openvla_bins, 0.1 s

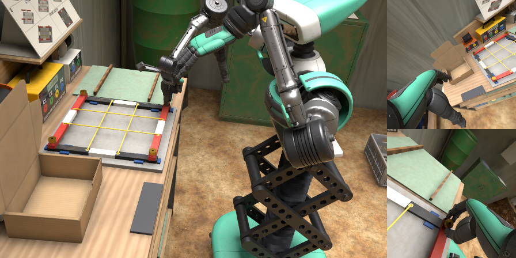R -101 -110 1567, -9 83 55, 11 -54 83, 20, tips 14 29 124, 25 64 126, 6 64 125, -10 43 56, -22 42 51. L 19 -124 978, -9 83 55, 99 4 10, 96, tips 15 12 123, 21 -106 124, 4 -106 125, -13 -107 122, -28 -104 102. Base. Camera 1701, 9 -83 -55

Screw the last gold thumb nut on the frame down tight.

128 128 128 129 118 121 62 128 127 128 128 129 128 128 129 128 128 128 128 128 128 128 128 128 128 128 128 128 255 128 128 128 128 128 128 128 128 128 128 128 128 128 128 128 128 128 128
